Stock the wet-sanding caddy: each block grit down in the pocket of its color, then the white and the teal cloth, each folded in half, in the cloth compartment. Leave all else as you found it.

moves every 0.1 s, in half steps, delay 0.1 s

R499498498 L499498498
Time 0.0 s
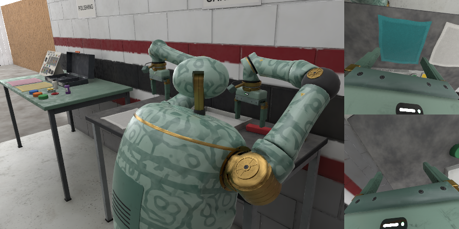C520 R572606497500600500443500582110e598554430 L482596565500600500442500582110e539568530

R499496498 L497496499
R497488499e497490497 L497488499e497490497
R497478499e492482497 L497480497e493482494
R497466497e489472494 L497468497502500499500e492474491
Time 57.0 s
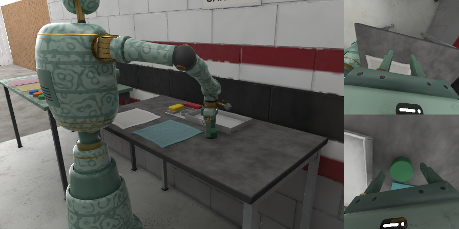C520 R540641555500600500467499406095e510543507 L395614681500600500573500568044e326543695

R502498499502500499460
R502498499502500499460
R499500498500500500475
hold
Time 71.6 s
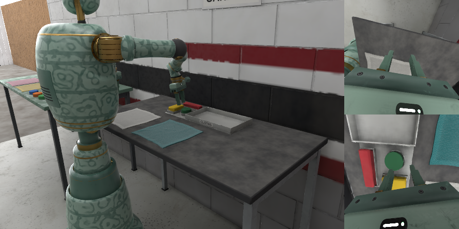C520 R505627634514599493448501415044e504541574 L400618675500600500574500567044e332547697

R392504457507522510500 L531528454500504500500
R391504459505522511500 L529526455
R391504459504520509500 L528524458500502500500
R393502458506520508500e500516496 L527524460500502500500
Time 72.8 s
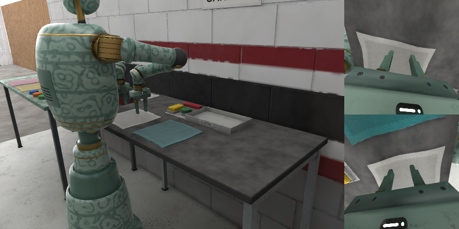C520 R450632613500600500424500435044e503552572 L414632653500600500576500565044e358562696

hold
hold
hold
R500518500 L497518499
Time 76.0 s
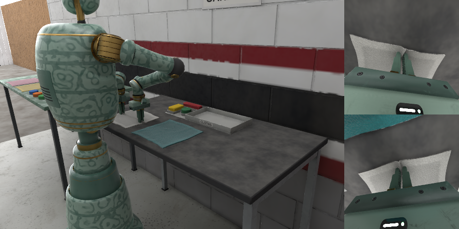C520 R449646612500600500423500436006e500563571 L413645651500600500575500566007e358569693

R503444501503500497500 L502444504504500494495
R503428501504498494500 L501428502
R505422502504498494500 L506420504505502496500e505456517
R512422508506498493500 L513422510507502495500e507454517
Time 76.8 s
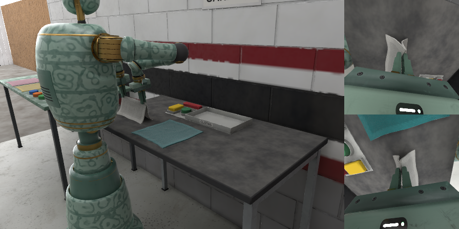C520 R455617617510599509425514436006e505546571 L419617656511599509575486564004e358555698

R537438530510500487500 L537436530512500486500
R527452523507500491500 L530450524509500490500
R514474513504500494500 L516474513
R506490504
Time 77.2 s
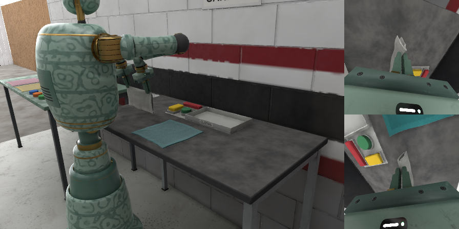C520 R462605623518597516426524437006e506535571 L426605662518597516574476563004e360547700

L500500500
L498500501502500499500
hold
hold
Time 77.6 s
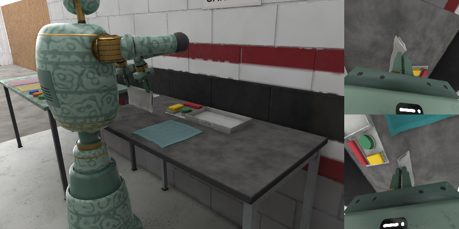C520 R462605623519597516426525437006e506534571 L426605663519597516574476563004e360547700

hold
hold
hold
L500500500
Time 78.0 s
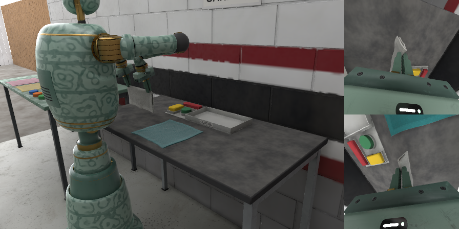C520 R462605623519597516426525437006e506534571 L426605663518597516574476563004e360547700

hold
R500498500
hold
hold
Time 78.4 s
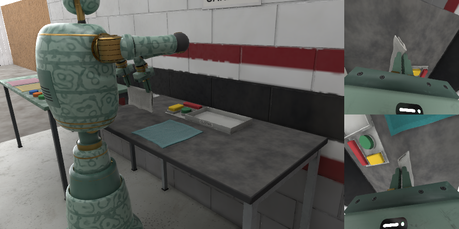C520 R462605623519597516426525437006e506534571 L426605663518597516574476563004e360547700

B500499500
B500493500
B500483500
B501472500
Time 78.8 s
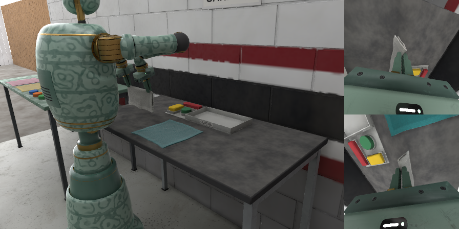C520 R463605623519597515427525437006e507534570 L427605662519597516573476563004e361547699

B501463500
B501454500
B501447500
B501442500
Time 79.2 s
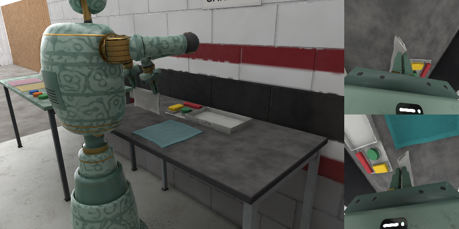C520 R475605611519597516426525437006e517534560 L439605650519597516574476563004e371547689

B501440500
B501440500
B502441500
B502443500
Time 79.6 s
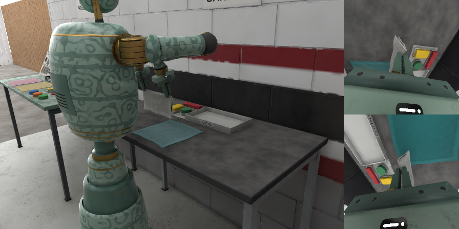C520 R492605593519597516426525437006e534534542 L456605632518597516574476563004e388547671

B501448500
B500456500
B501464500
L496500502 B501475500
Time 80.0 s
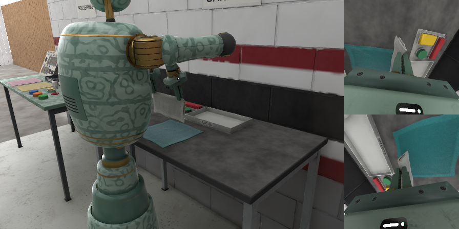C520 R507605578519597516426525437006e549534527 L471605617518597516574476563004e403547656

B500486500
hold
hold
hold
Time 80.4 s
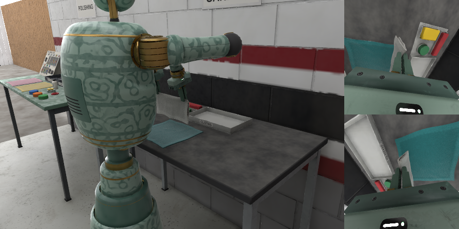C520 R510605574519597516426524437006e554534522 L475605613518597516574476563004e408547651

hold
hold
hold
hold
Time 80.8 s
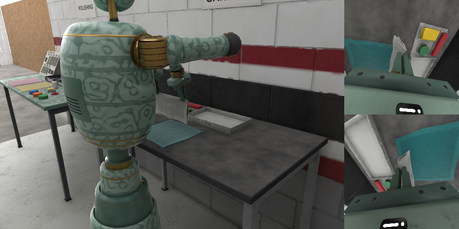C520 R510605574519597516426524437006e554534522 L474605614518597516574476563004e408547651

hold
hold
R527500506501500497500 L524500505502500499500
R554500514503500497500 L554500514503500497500
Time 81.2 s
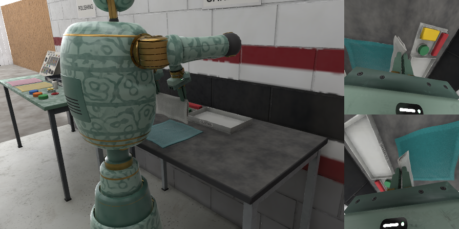C520 R510605574519597516427525437006e554534522 L475605614518597516574476563004e408547651

R586500524505498496495 L586498522506498493500
R606502529506498493500 L603498528508498492500
R615500531506498493500 L611498531508498492500
R618500532508498492500 L615498531507498491500
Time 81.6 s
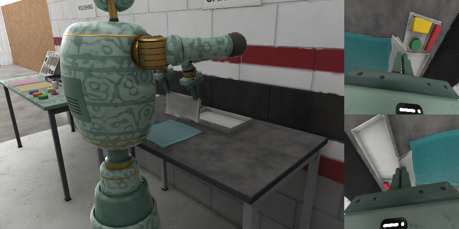C520 R529605580522596519428529437004e557534515 L493605619521596520572471563004e419548649

R616500533508498492500e510498472 L613498530507498491500
R616500533508498492500 L613498530507500491500
R616498533508498492500 L614498532507500491500e574498464
R616500533507500491500 L615498531509498490500e576486459
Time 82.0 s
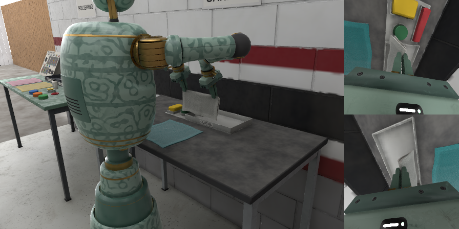C520 R553606587526594523430534437004e559534508 L516606625526594523570466562004e434549644

R616498533507500491500 L615498531509498490500e578484454
R614502532508498492500 L614500532507498491500e577496446
R602512530508498492500 L600508531507498491500e568512441
R584524529506498493500 L582520528
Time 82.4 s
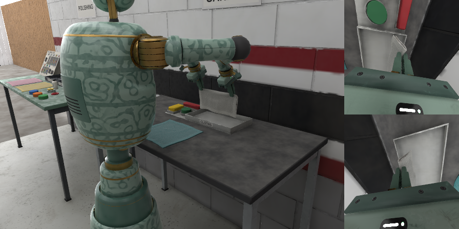C520 R577606593530592527432540438004e559537508 L540606631530592527568460562004e451547634

R551538524 L551538522505500496500
R523550514 L523550514503500497500
R496552495 L497552497e502522495
R476546480498500501500 L477546482500500500500e489512511
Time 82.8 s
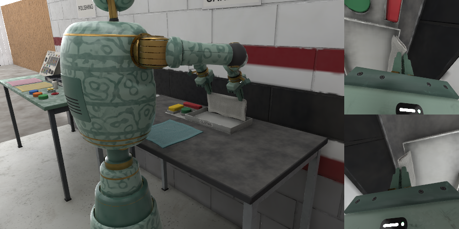C520 R586615597531591529434542438004e557543513 L549615635532590529566457561004e460552623

R465544469497500503500 L466544471497500503500
R463540468497500503500 L462542466495500504500
R459544465496500506500 L460544467494500507500
R460544463494500507500 L461544464494500507500
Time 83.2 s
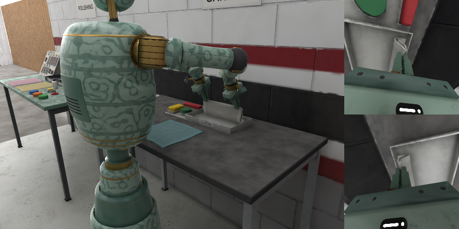C520 R579624591529592527433540438004e558547510 L542624629530591527567460562004e457555626

R460542463492500508500 L460544463492500508500
R460544463492500508500 L460544463492500508500
R464542467491500508500 L463542468491500510500
R467542468489500511500 L466540471491500510500
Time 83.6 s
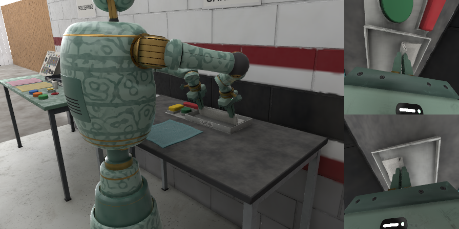C520 R571633583524594522431533436004e558551506 L534633621525594522569466564004e453560627

R469538472489500511500 L469540472489500511500
R469538474489500511500 L471538473489500511500
R475532478491500510500 L475532478491500510500
R481524482494500507500 L482524484494500507500
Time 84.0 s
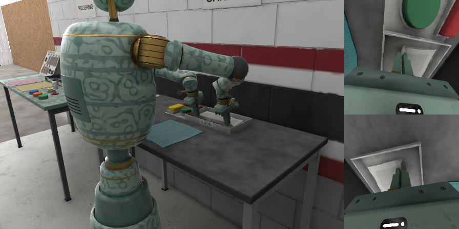C520 R565642578517597515429523434004e558555505 L528641615518597516572476566004e452564626

R489512489495500504500e499500503 L490512491495500504500
Re500494504 L494504496
hold
L497502499
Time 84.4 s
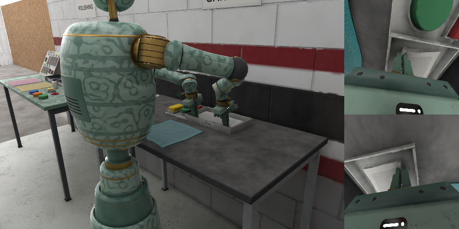C520 R564643576515598514428521434004e557556506 L526644614516598514572479566004e452566626

R498502496498500501518 L497502499499500503518
hold
hold
hold
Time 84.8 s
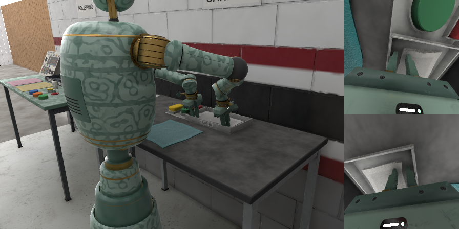C520 R563644576515598513428520434022e557556506 L526644614515598513572480566022e452566625

R500498500 L500496500
R497484499 L499484498
R497468497 L497468497
R494450496 L493448494
R486440493501500502522 L485440491500500500522
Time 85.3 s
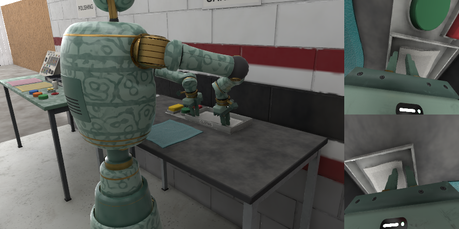C520 R563641576515598513428520434022e558554505 L526641614515598513572480566022e451564627

R459450480499500503500 L460450482499500503500
R428470470495500504500 L434470472496500506500
R410488462492502508500 L414488467492500508500
R400496460492502508500e501496497 L405498465492502508500
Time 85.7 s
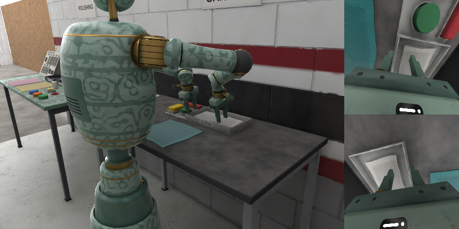C520 R555631572513598512428518433044e560548501 L519631610513598512573482566044e447559633

R398504461492502508500e500500504 L402506464493502509500
R396504460492502508500 L403506461493502509500
R396504460493502509500 L403506461493500509500
R396504460493500509500 L401504462493502509500
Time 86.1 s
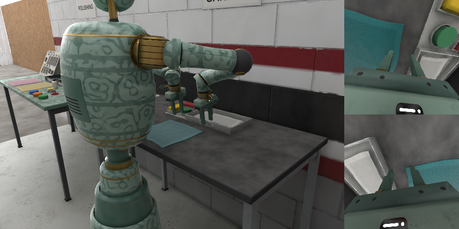C520 R535631564508599507426511434044e560548501 L499631603508599507574489566044e436559640

R398504459491500510500 L399506462491502510500e453502518
R403502461492502508500 L405506465491502508500
R416502466494502507500 L419504469492500508500
R437502475496500506500 L440502476496500506500
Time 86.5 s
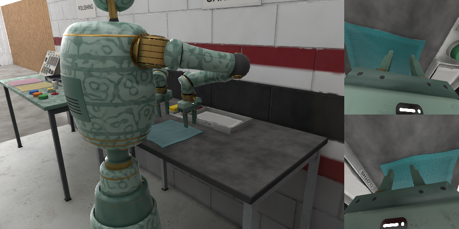C520 R514632556503600502425503434044e558553505 L479632596503600502575496566044e426560644

R466502486497500503500 L466502486
R487500495 L486502493499502503500
hold
hold
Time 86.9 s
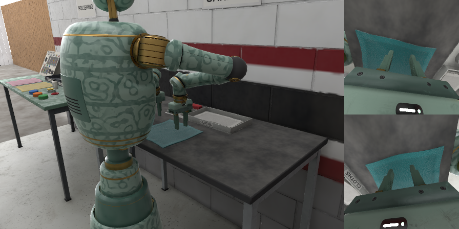C520 R505632552500600500424500435044e557555507 L471632592501600500575499566044e422561644

hold
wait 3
R498500501
Re501494506
hold
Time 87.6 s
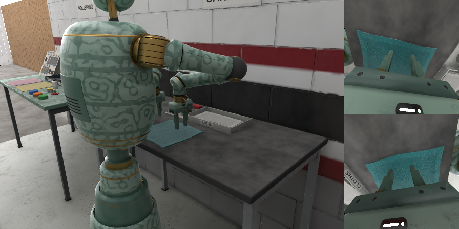C520 R505632553500600500424500435044e557555507 L471632592500600500576500565044e422561644

hold
R499518498 L497518499
R498540496 L496540495
R497560497 L492560492
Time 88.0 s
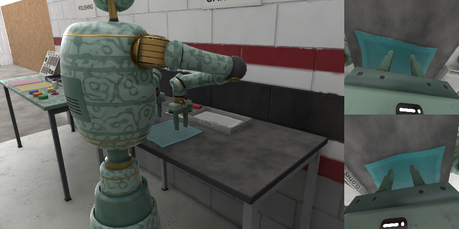C520 R505634553500600500424500435044e557555508 L471634592500600500576500565044e422562644

R499566498500502500500 L492566491
R497552499 L493554494
R499532498 L498532496
R500516500 L500516500e503502497
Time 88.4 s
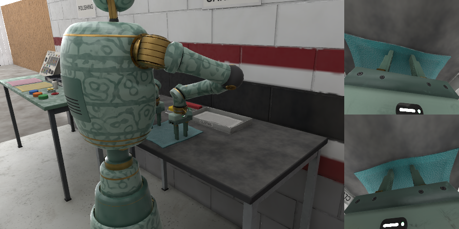C520 R505646552500600500424500435044e554563508 L469646591500600500576500565044e421569641

R500518500 L500520500
hold
R500518500
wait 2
R500512500500500500490 L500512500500500500490
